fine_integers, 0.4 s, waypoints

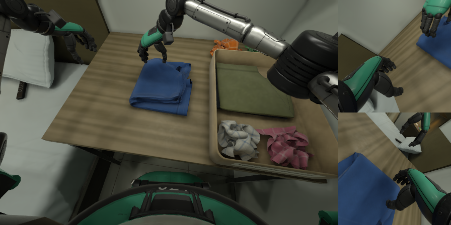R 594 84 886, 12 -7 -99, 13 99 -5, 63, tips 15 8 124, 21 86 125, 4 86 125, -13 86 122, -27 89 109. L 563 335 929, -1 0 -100, -97 26 1, 62, tips 15 -8 125, 21 -85 125, 4 -86 126, -12 -86 122, -27 -88 110. Base. Head 2 52. Camera 138 3 1254, 49 3 -87, 4 -100 -1
59409,8425,88614,1866,30098,-943,6316,1483,774,12374,2132,8587,12513,367,8593,12483,-1281,8644,12164,-2746,8880,10930,56330,33474,92947,19090,-24899,-142,6227,1469,-825,12450,2110,-8526,12546,365,-8578,12559,-1241,-8616,12165,-2730,-8811,10955,0,0,0,412,9038

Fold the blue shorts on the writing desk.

57080,13891,83737,2585,30828,-2729,6696,1483,563,12375,2133,8720,12514,367,8808,12483,-1281,8860,12165,-2748,8985,10929,56323,33478,92959,19088,-24899,-133,6262,1477,-868,12447,2107,-8547,12546,369,-8598,12562,-1239,-8648,12165,-2719,-8811,10963,1,-1,0,412,9038
